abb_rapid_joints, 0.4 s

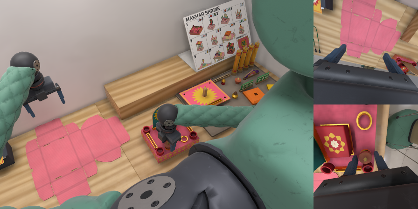R joints 18 30 -54 114 32 -98 144, 525 -72 74, 0 0 -100, -100 -9 0, 48. L joints 50 44 -51 97 63 -101 40, 809 303 318, 0 0 -100, 0 -100 0, 110. Torso joints 945. Base. Camera 7 294 1043, 57 -35 -74, -56 -83 -4
T_ROB_R: MoveAbsJ [18.3,30.4,-54.4,114.2,32.4,-98.1,143.5], vmax, fine, tool0;
T_ROB_R: g_MoveTo 48.1;
T_ROB_L: MoveAbsJ [50.5,43.8,-50.9,96.5,63.1,-101.0,40.3], vmax, fine, tool0;
T_ROB_L: g_MoveTo 110.0;
Set_torso [945.2];
Set_base [0.0,0.0,0.0];

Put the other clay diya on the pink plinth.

T_ROB_R: MoveAbsJ [19.9,32.0,-53.0,118.0,35.4,-101.5,144.0], vmax, fine, tool0;
